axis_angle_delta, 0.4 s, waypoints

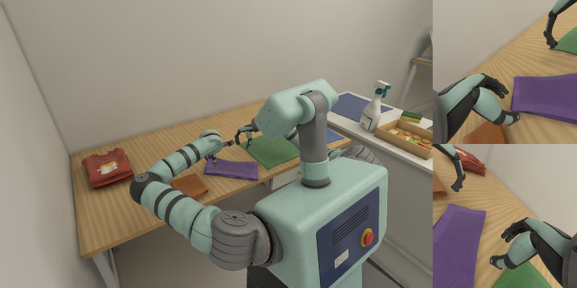R 609 -185 870, -4 20 -98, 97 26 1, 41, tips 13 12 104, 18 66 105, 3 66 105. L 589 0 870, 1 -21 -98, -100 6 -2, 41, tips 12 -12 104, 17 -66 105, 3 -66 105. Base. Camera -162 439 1523, 71 -44 -55, -55 -83 -4

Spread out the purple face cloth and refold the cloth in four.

right position: 0.9 3.1 -0.4; rotation: 0.10 0.00 0.99 26.8; gripper: 4.2; thumb: 0.0 -0.1 0.0; index: 0.0 0.0 0.0; middle: 0.0 0.0 0.0
left position: -3.3 -3.7 -0.4; rotation: -0.10 -0.07 0.99 20.9; gripper: 4.2; thumb: 0.0 0.0 0.0; index: 0.0 -0.1 0.1; middle: 0.0 0.0 0.0
base: 0.0 0.0 0.0
